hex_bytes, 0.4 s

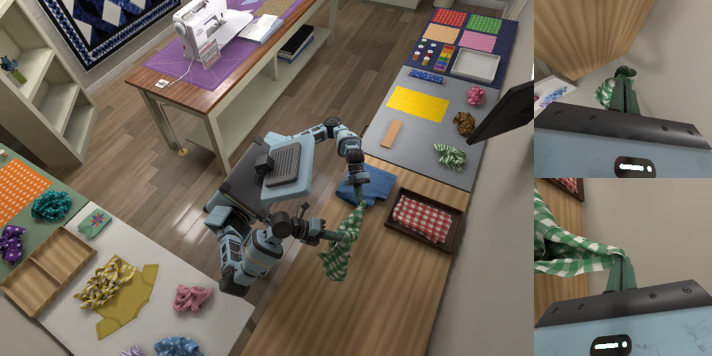R 169 980 412, 93 36 -10, 36 -93 0, 2. L 336 1248 710, 3 43 -90, 66 -68 -31, 2. Base. Camera 1576, -6 82 56, 100 8 0

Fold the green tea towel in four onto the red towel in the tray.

98DA568216CC87E7CEF7585874091774C6D153BFFF800800800
